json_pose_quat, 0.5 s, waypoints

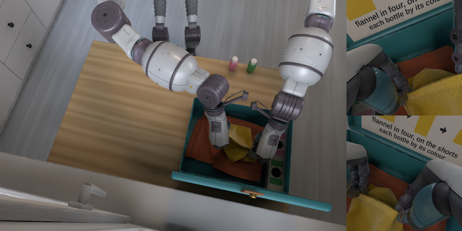R 909 193 868, -12 26 -96, 97 -16 -16, 0, tips 20 49 154, 31 63 155, 8 58 153. L 943 309 819, -11 -16 -98, -99 9 9, 0, tips 18 -58 149, 30 -67 154, 5 -64 152. Camera 1217 38 1873, -37 -4 -93, 0 100 -4
{"right": {"position": [0.909, 0.193, 0.868], "rotation": [0.141, -0.759, -0.634, -0.039], "gripper": 0.000, "thumb": [0.020, 0.049, 0.154], "index": [0.031, 0.063, 0.155], "middle": [0.008, 0.058, 0.153]}, "left": {"position": [0.943, 0.309, 0.819], "rotation": [0.095, 0.674, -0.732, 0.023], "gripper": 0.000, "thumb": [0.018, -0.058, 0.149], "index": [0.030, -0.067, 0.154], "middle": [0.005, -0.064, 0.152]}}

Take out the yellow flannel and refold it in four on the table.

{"right": {"thumb": [0.026, 0.086, 0.136], "index": [0.028, 0.038, 0.143], "middle": [0.007, 0.049, 0.148]}, "left": {"position": [0.942, 0.309, 0.825], "thumb": [0.025, -0.080, 0.139], "index": [0.029, -0.046, 0.145], "middle": [0.007, -0.057, 0.149]}}
